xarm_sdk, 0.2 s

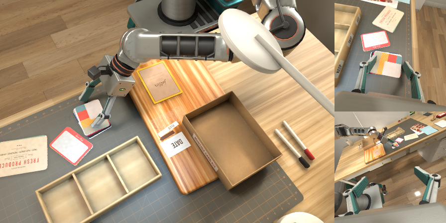R 483 -76 1037, 9 80 -59, 97 -19 -12, 144. L 624 428 781, 63 -2 -78, -6 -100 -3, 90. Camera 668 861 1532, -28 -37 -88, -86 51 6
right.set_servo_cartesian([483.3, -75.9, 1036.8, -168.8, -52.8, 69.9])
right.set_gripper_position(849)
left.set_servo_cartesian([624.4, 428.2, 781.1, -178.2, -38.8, -4.3])
left.set_gripper_position(531)

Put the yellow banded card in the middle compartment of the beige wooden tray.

left.set_servo_cartesian([626.5, 431.6, 777.1, -178.2, -38.8, -5.2])
left.set_gripper_position(577)
